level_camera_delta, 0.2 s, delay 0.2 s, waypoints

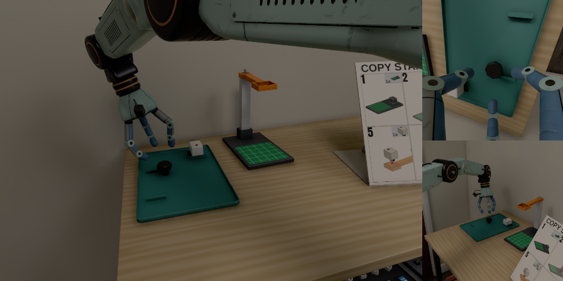R -152 268 610, 30 95 1, -94 29 16, 66, tips 0 -41 147, 36 21 147, -35 21 147. Base. Camera 355, -2 39 92, 100 4 0

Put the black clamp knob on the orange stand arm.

R499513500499496500501t500500500i501500500m499500500 B499500500
